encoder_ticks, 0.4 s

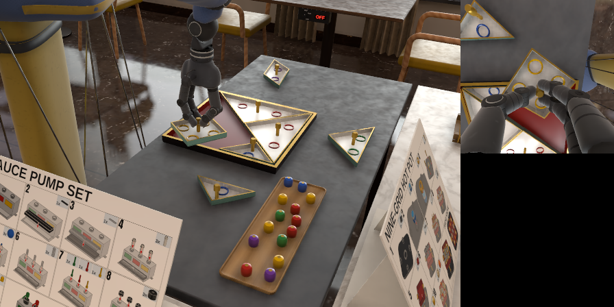R joints 86 65 -114 132 -69 -17 2, 463 -344 118, -4 3 -100, -89 46 5, 2, tips 0 -13 176, 15 10 178, -15 13 178. Torso joints 835. Base. Camera 590 -1496 737, -3 85 -53, 100 5 2
3026,2783,747,3554,1258,1851,2070,2,0,-13,176,15,10,178,-15,13,178,835,0,0,2048

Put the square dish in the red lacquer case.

3018,2661,777,3457,1270,1905,2195,0,0,-3,172,15,3,175,-15,4,174,836,0,0,2048
